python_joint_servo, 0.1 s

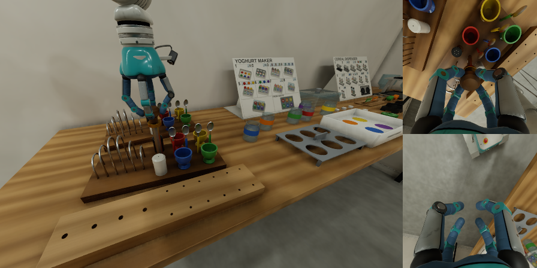R joints 88 80 -87 123 97 -76 38, 387 -309 190, 1 -1 -100, 94 35 1, 34, tips 0 -23 123, 24 0 123, 0 24 123, -23 0 123. L joints 86 73 -87 122 -87 74 11, 392 267 168, 1 0 -100, 58 -82 1, 30, tips 0 22 122, 21 0 122, 0 -22 122, -22 0 122. Torso joints 445. Base. Head 24 30. Camera 159 37 282, 79 35 -50, 41 -91 0
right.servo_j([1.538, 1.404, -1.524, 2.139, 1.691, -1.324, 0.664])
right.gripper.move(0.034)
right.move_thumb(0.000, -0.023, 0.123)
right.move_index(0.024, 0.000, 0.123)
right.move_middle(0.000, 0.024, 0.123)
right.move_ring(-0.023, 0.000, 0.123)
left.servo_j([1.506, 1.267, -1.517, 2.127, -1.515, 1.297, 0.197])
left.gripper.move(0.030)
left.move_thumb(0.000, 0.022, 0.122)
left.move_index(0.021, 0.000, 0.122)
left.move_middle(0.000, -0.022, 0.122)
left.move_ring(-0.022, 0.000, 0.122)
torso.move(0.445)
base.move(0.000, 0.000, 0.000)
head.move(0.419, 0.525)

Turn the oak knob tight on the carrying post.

right.servo_j([1.538, 1.405, -1.524, 2.140, 1.691, -1.323, 0.664])
right.move_thumb(0.000, -0.023, 0.122)
right.move_index(0.023, 0.000, 0.123)
right.move_middle(0.000, 0.023, 0.123)
right.move_ring(-0.024, 0.000, 0.123)
left.servo_j([1.488, 1.262, -1.492, 2.125, -1.518, 1.317, -0.314])
left.gripper.move(0.016)
left.move_thumb(0.000, 0.012, 0.118)
left.move_index(0.007, 0.000, 0.115)
left.move_middle(0.000, -0.008, 0.116)
left.move_ring(-0.007, 0.000, 0.115)
head.move(0.417, 0.525)
